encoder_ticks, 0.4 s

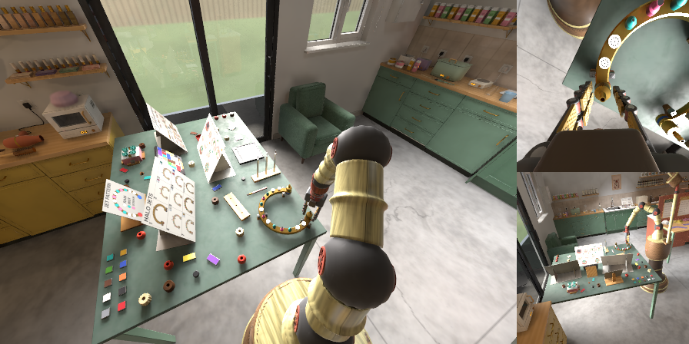R joints 38 15 40 95 0 29 -163, 433 -314 75, 0 0 -100, 82 57 0, 43. Torso joints 277. Base. Camera 50 154 950, 64 -28 -72, -41 -91 0
2481,2223,2507,3130,2049,2375,196,43,277,0,0,2048

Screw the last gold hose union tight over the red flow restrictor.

2480,2223,2507,3129,2049,2376,196,3,277,0,0,2048
